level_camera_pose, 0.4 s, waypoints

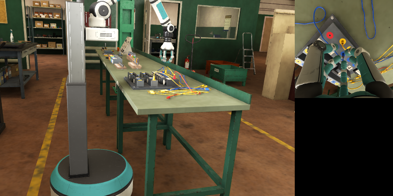R 161 235 1971, 1 100 0, 17 0 -99, 41, tips 0 -36 146, 16 -5 146, 14 20 147, -14 19 147, -16 -5 147. Base. Camera 1259, 1 26 96, 100 -4 0
R540559743501600500517500401041t500500500i500500500m500500500r500500500l500500500 B500500500

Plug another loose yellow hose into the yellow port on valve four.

R539552717499600502549502413041m500500499r500499501
